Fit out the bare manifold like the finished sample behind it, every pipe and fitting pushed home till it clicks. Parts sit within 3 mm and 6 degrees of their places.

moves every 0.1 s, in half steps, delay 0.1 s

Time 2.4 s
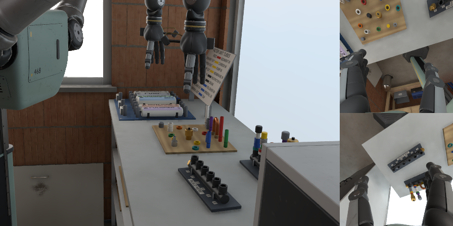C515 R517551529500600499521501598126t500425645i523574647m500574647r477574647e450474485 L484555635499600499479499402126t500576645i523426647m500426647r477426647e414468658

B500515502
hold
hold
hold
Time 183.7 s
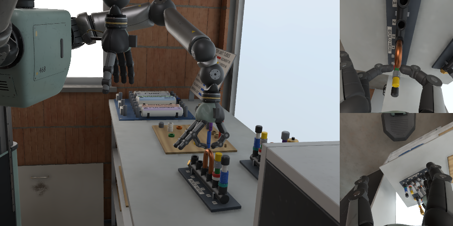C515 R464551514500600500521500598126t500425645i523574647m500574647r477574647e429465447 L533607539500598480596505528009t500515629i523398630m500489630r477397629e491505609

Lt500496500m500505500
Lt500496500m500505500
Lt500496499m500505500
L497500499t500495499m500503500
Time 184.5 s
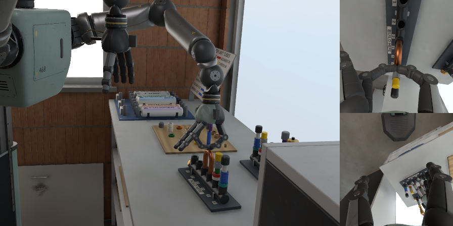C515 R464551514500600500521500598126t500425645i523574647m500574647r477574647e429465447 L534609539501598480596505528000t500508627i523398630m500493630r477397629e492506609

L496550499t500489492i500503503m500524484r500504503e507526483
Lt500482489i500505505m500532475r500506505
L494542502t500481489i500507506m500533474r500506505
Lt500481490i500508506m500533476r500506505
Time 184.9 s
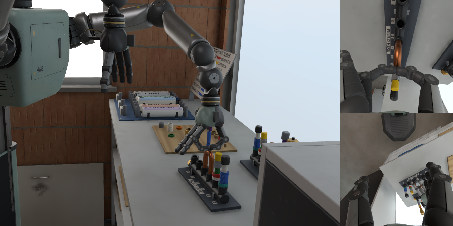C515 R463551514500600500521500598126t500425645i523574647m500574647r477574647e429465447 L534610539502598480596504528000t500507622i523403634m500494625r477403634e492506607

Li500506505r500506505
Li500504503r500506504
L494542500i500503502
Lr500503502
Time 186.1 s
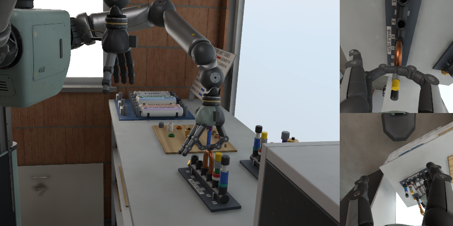C515 R464551513500600500521500598126t500425645i523574647m500574647r477574647e429465447 L534609538500598481596505528000t500510626i523409639m500494628r477406637e492505608

L497456530500496500500t500511503i500487489
L502454556500494500500r500495496
L505470580500488500500r500495496
L509490596501482502500i500496496e488508573
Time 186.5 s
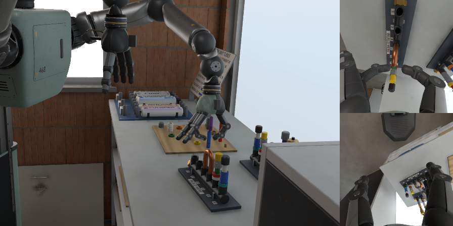C515 R463551513500600500521500598126t500425645i523574647m500574647r477574647e429465447 L534601549501598481594505533023t500521629i523401632m500480631r477404635e489500618

L511504604501478502500i500496496r500496497
L513512603503476501500r500496497
L510514600503476501500i500496496r500496497
L508514601503474501500r500496496e481530565
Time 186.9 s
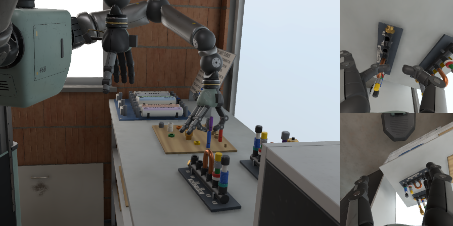C515 R464551514500600500521500598126t500425645i523574647m500574647r477574647e429465447 L538603572503598482587506549024t500522629i523401632m500480631r477401632e485504635

L508514601503472501500
L510516602503470501500
L510516600503470501500i500496496
L510516602503472501500e478532547
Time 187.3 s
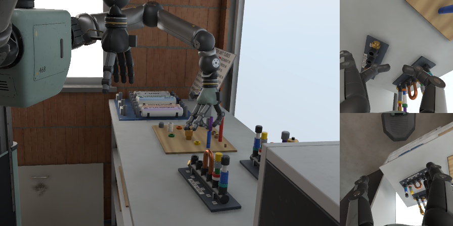C515 R464551514500600500521500598126t500425645i523574647m500574647r477574647e429465447 L540606594506599484574506567024t500522629i523401633m500480631r477398629e479509648

L509516598503474501500
L509518598503476501500i500496496
L507518592502480499500
L506522582502484499500
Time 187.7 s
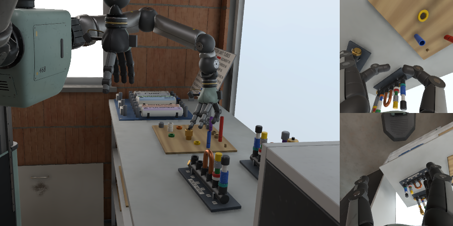C515 R464551514500600500521500598126t500425645i523574647m500574647r477574647e429465447 L543611616508599487561506579024t500522629i523402633m500480631r477398629e474515657

L505524566503488501500i500496496
L504524549503490501500
L502520527e499520504
L499514511
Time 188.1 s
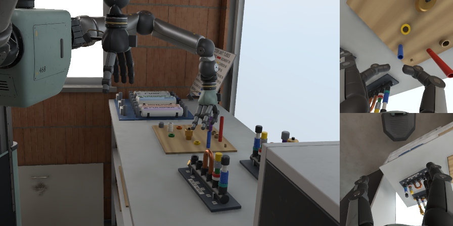C515 R464551514500600500521500598126t500425645i523574647m500574647r477574647e429465447 L544616627508599488555506583024t500522629i523402633m500480631r477398629e472517659

L499506503i500496496
hold
hold
hold
Li500496496
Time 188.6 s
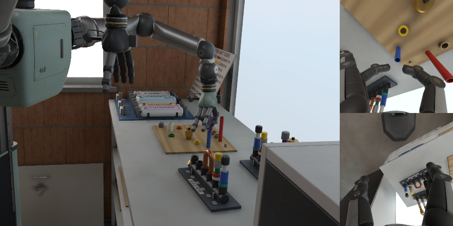C515 R464551514500600500521500598126t500425645i523574647m500574647r477574647e429465447 L544617628508599488555505583024t500522629i523403634m500480631r477398629e472519660

hold
L497496497
L496496495
Li500496496
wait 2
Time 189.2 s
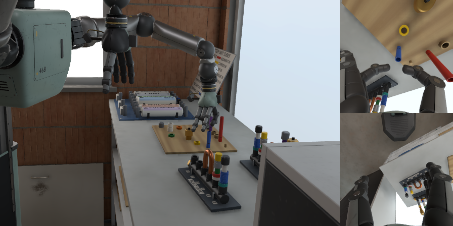C515 R464551514500600500521500598126t500425645i523574647m500574647r477574647e429465447 L544617627508599488555505583024t500522629i523403634m500480631r477398629e472519660

hold
L497498499i500496497
hold
L497498499
Li500496496
hold
L497500499i500496497
L496510499499500498500i500498498
L496522501i500497497
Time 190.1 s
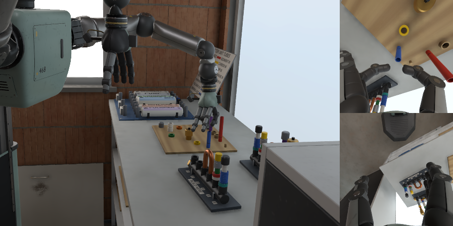C515 R464551514500600500521500598126t500425645i523574647m500574647r477574647e429465447 L544618627508599488555505583024t500522629i523399631m500480631r477398629e472520660

L496532501
L496538501
L497532499
L497518499
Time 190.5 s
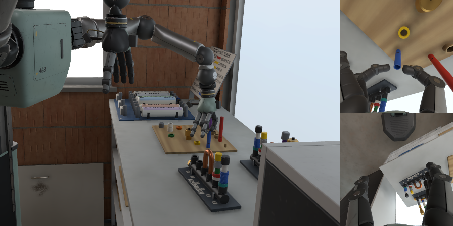C515 R464551514500600500521500598126t500425645i523574647m500574647r477574647e429465447 L544625628509599488555505583024t500522629i523398629m500480631r477398629e473523660

L497506499
hold
hold
hold
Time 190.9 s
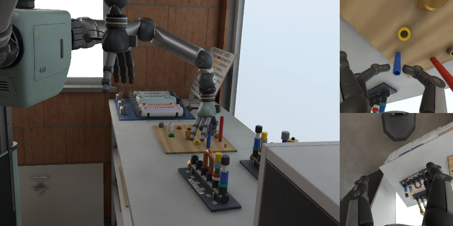C515 R464551514500600500521500598126t500425645i523574647m500574647r477574647e429465447 L544627628509599488555505583024t500522629i523398629m500480631r477398629e473524659

hold
Lt500497500m500504500
Lt500495500m500505500
Lm500505500
Lt500496500m500505500
Lt500497500m500505500
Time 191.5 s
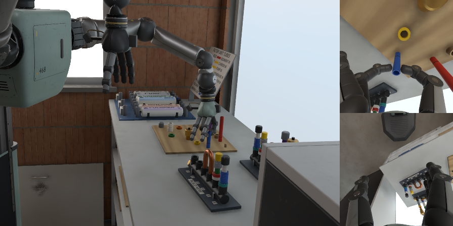C515 R464551514500600500521500598126t500425645i523574647m500574647r477574647e429465447 L544627628509599488555505583015t500517629i523398629m500485631r477398629e473524659

Lt500499500m500502500
Lt500499498i500501501m500504497r500501501
Lt500496497i500505505m500508495r500504504
Lt500494496i500506505m500512493r500506505
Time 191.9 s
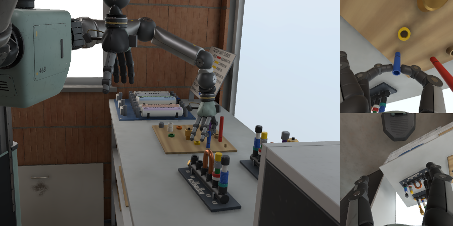C515 R464551514500600500521500598126t500425645i523574647m500574647r477574647e429465447 L544627628509599488555505583012t500517628i523399630m500487630r477398630e473524659

Li500506505m500510494r500506505
L497490497t500493497i500506505m500511495r500506505
L497478497i500506505r500506505
L497464499i500507505r500507505
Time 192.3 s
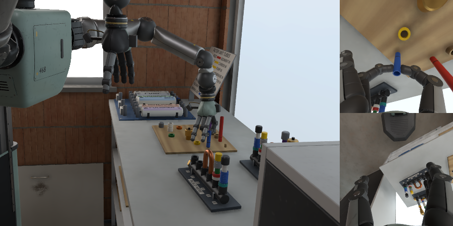C515 R464551514500600500521500598126t500425645i523574647m500574647r477574647e429465447 L544625628509599488555505583011t500516628i523406636m500488630r477405636e473523660

L497452497
L494440483500502500500
L489426461500506500500i500503502r500504502
L486430437500514500500i500504502r500504503e506466487
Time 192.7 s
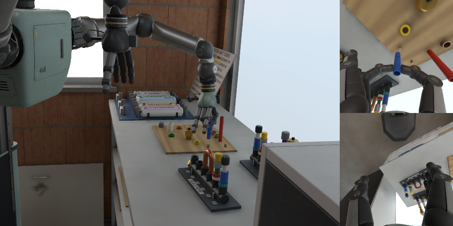C515 R464551514500600500521500598126t500425645i523574647m500574647r477574647e429465447 L543613624509599488557505582011t500516628i523411640m500488630r477412640e471518661

L479446412500522500500r500505503e518468473
L476466396500528500500
L476478390500532500500i500504502r500499499
L474488391501534502500t500493496i500504502r500500499
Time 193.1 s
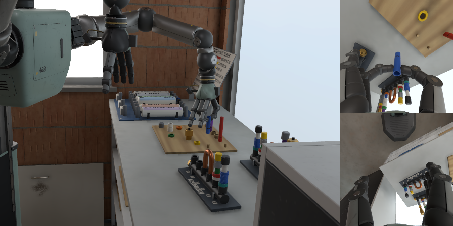C515 R464551514500600500521500598126t500425645i523574647m500574647r477574647e429465447 L539605603507599486572505569011t500516628i523416642m500488630r477416643e475513655

L474494391500536500500i500504502r500501500
L474496391500538500500i500503501r500503502e536486437
L476494390498536501500i500503501r500505502
L477494392500532500500
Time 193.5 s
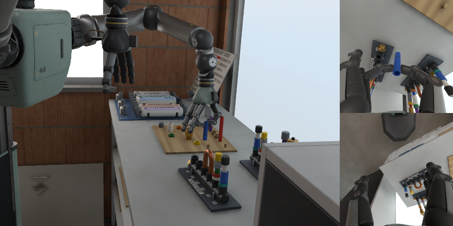C515 R464551514500600500521500598126t500425645i523574647m500574647r477574647e429465447 L534604579502599485588505547011t500516628i523421644m500488630r477418644e483510642

L474498397500530500500i500502501r500502501
L478500408498524501500r500502501
L482504428498516501500
L487508447500510500500
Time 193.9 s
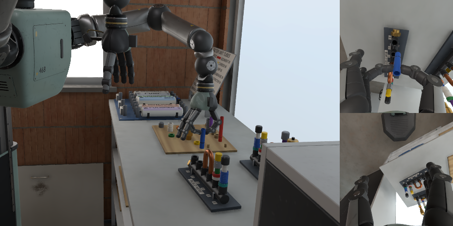C515 R464551513500600500521500598126t500425645i523574647m500574647r477574647e429465447 L529604560499599485595506530011t500516628i523422645m500488630r477422645e489511629

L491510472
L494508487e504500486
L497502497
hold
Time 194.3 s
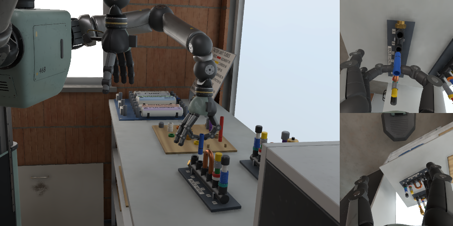C515 R464551514500600500521500598126t500425645i523574647m500574647r477574647e429465447 L528606555499599485596506528011t500516628i523423645m500488630r477422645e490511625

hold
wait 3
L499498503
hold
hold
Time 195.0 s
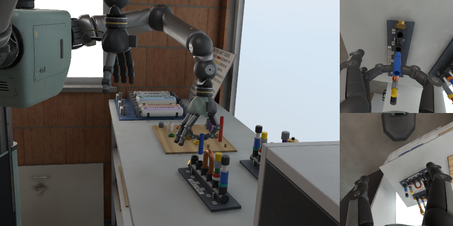C515 R464551514500600500521500598126t500425645i523574647m500574647r477574647e429465447 L529606556499599485596506528011t500516628i523423645m500488630r477422645e490511625

hold
L497500499t500488493i500497498m500518489r500497498
Lt500482488m500527480
Lt500481486i500498499m500529477r500498499
Lt500480486i500501500m500530477r500501500
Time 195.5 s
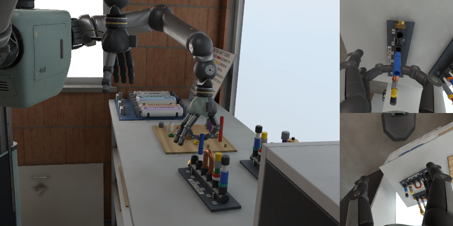C515 R464551514500600500521500598126t500425645i523574647m500574647r477574647e429465447 L529606556499599485596506529010t500516628i523420644m500488630r477420644e490511625

Li500502501r500502501
hold
Lt500480485m500530476
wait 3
L496508499
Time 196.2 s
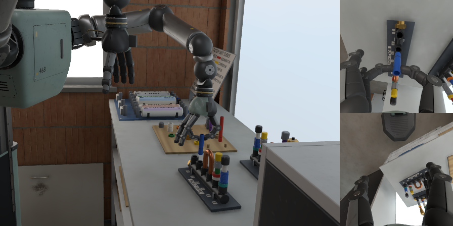C515 R464551514500600500521500598126t500425645i523574647m500574647r477574647e429465447 L529606556499599485596506528010t500515629i523422645m500488631r477422645e490511625

L496518499
L496522501501500497500
L498522501
L497520499
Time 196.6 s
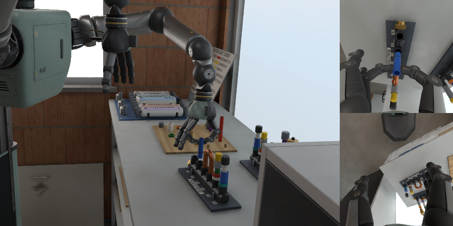C515 R464551514500600500521500598126t500425645i523574647m500574647r477574647e429465447 L528611556499599486596505528010t500515629i523422645m500488631r477422645e490513625

L497518499
L498514501
L498510501
L497504499
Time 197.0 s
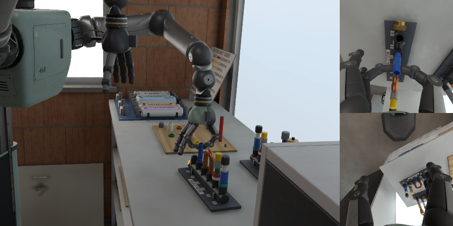C515 R464551514500600500521500598126t500425645i523574647m500574647r477574647e429465447 L528615556500599486596505529010t500515629i523422645m500488631r477422645e491515624

L496500499
hold
hold
hold
L498510501t500489494m500518490
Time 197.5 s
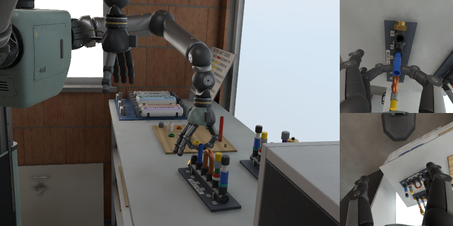C515 R464551514500600500521500598126t500425645i523574647m500574647r477574647e429465447 L528615556500599486596505528010t500515629i523422645m500488631r477422645e491515624

L498520501t500500501m500501500
L498516501t500501500m500500501
Lm500499500
Lt500501499
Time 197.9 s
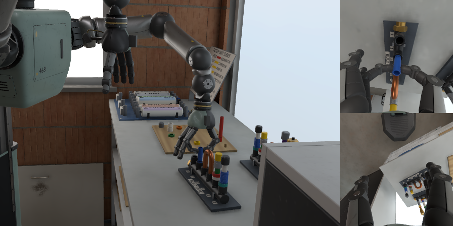C515 R464551514500600500521500598126t500425645i523574647m500574647r477574647e429465447 L528618556499599486596505529012t500517629i523422645m500487632r477422645e491517624

Lt500501499m500499499
Lt500505499i500498499m500495499r500498499
L497498499t500506500i500488494m500493499r500488494
L497490499t500504501i500483491r500483491
